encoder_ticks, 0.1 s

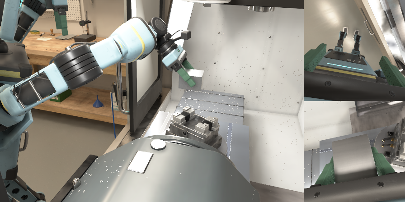R joints 148 37 -122 74 -101 82 74, 644 -411 296, 50 -48 -72, -70 -72 0, 63. L joints 155 8 -79 78 137 -112 85, 299 -6 415, 0 0 -100, 0 -100 0, 110. Torso joints 475. Camera 126 -1093 638, 42 79 -45, 89 -46 2
3728,2474,665,2884,897,2978,2888,63,3817,2136,1152,2937,3605,773,3017,110,475

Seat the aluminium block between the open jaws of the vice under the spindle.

3739,2503,676,2901,865,3066,2949,53,3819,2137,1153,2938,3606,773,3017,110,474
